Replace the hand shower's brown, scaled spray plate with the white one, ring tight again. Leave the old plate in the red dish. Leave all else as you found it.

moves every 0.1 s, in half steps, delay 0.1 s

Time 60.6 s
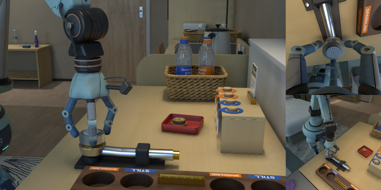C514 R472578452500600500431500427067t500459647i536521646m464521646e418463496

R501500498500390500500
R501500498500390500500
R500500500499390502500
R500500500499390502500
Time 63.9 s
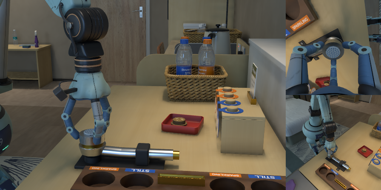C514 R472578452500600500466500594054t500465646i530517646m470518647e418463496

R500500500500608500500t500541477i455474466m545472465
R500500500500610500500m544472466
R500500500501610498500t500540478i456475467m543471466
R500498500501608498500t500539479
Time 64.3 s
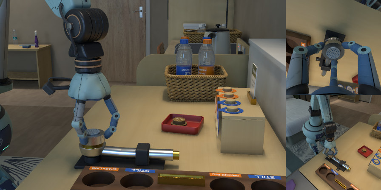C514 R472578452500600500546500589050t500467646i529517646m472519646e418463496

R500498500500610500500m543470466
R500500500500608500500
R500500500500610500500
R500498500501610498500
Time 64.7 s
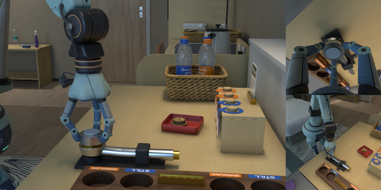C514 R472578452500600500596500526051t500467646i528517646m472519646e418463496

R501498498499610497500
R501500498498610499500
R500498500500608500500
R498498499501608498500
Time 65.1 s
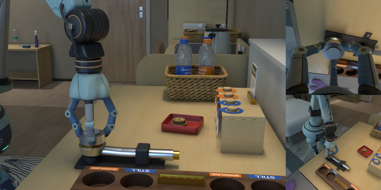C514 R472578452499600500584500446051t500467646i528517646m472519646e419463496

R498500499499608497500
R498500499498610499500m542469466
R498498499500610500500
R498498499500610500500
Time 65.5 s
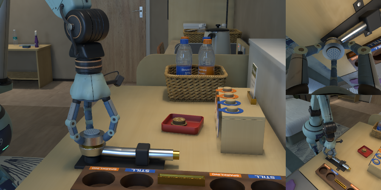C514 R472579452500600500518500402051t500467646i528517646m472519646e419463496

R498500499500610500500
R498500499498610499500
R497498501498610499500
R497498501500610500500
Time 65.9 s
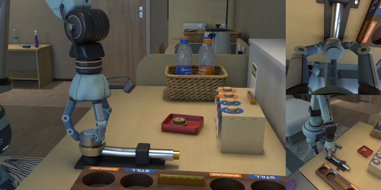C514 R472579452500600500439500421050t500467646i528517646m471518646e419463496

R497500501500608500500
R497498501498608499500
R497498501498610499500
R499500502500610500500
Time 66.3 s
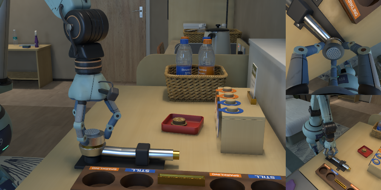C514 R472579452500600500402500481050t500467646i528517646m471518646e419463496

R499498502500600500500
R499498502500562500500m542468466
R499498502500522500500
hold
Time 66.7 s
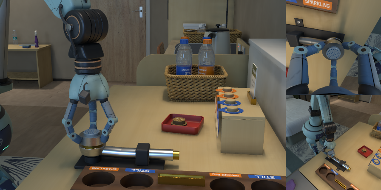C514 R472579452500600500413500549050t500467646i528517646m471518646e418463496

hold
Rt500531486i465479478m535474477
R499498502500496500500t500511497i487492496m513490496
R499498502500494500500t500499500i501500500m499500500
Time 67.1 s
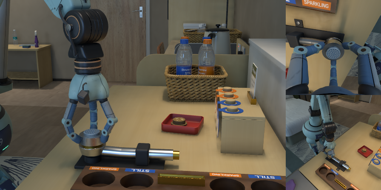C514 R472579452500600500413500549051t500467646i528517646m470517646e418463496

R502498501500486500500t500497500i503502500m498502500
R502500501500448500500t500496500i504502500m496503500
R500500500499410502500t500495500i506503500m496503500
R500500500499394502500i506502500m496502500
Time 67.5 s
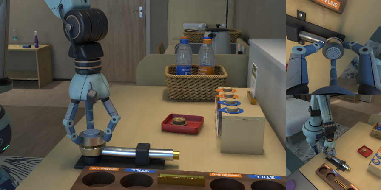C514 R472579452500600501403500523059t500462646i531519646m467519646e418463496

R500500500500390500500i504501500m498501500
R500500500500390500500i501500500
R500500500500390500500
R500500500500390500500
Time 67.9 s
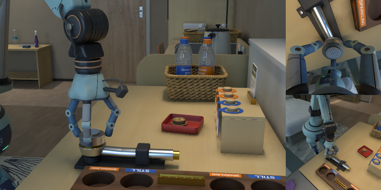C514 R472579452500600500412500452066t500459646i536521646m465521646e418463496

R500500500500390500500
R500500500500390500500
R500500500499390502500
R500500500499390502500
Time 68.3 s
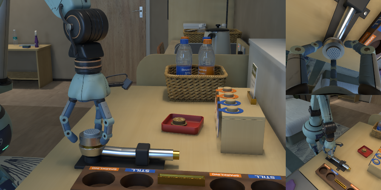C514 R472579452500600500487500401066t500459646i535520646m465521646e418463496

R500500500500390500500
R500500500502392501500
R500500500501390503500
R500500500499390502500
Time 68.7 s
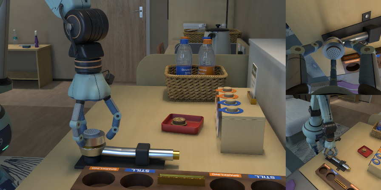C514 R472579452500600500565500424066t500459646i535520646m465521646e419463496

R500500500500390500500
R500500500500392500500
R500500500500390500500
R500500500499390502500
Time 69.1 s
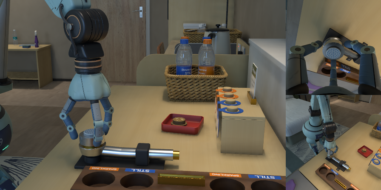C514 R472579452500600500600500497066t500459646i535520646m465521646e418463496

R500500500499390502500
R500500500500390500500
R500500500500390500500
R500500500499390502500
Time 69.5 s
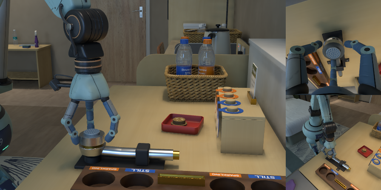C514 R472579452500600500576500565066t500459646i535520646m465521646e418463496

R500500500499390502500
R500500500500390500500
R500500500500390500500
R500500500499390502500
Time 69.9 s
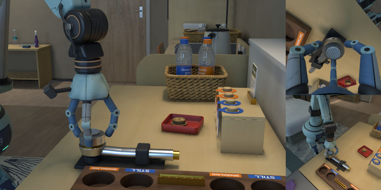C514 R472579452501600500492500600066t500459646i535520646m465521646e418463496

R500500500499396502500
R500500500500436500500
R500500500500480500500
hold
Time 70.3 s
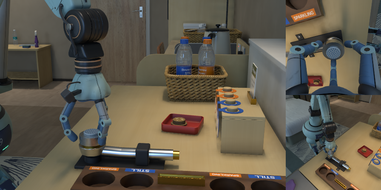C514 R472579452500600500437500578066t500459646i535520646m465521646e418463496

R500500500500500500500
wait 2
Rt500504500i496498500m504497500
R500500500500502500500
Rt500504500
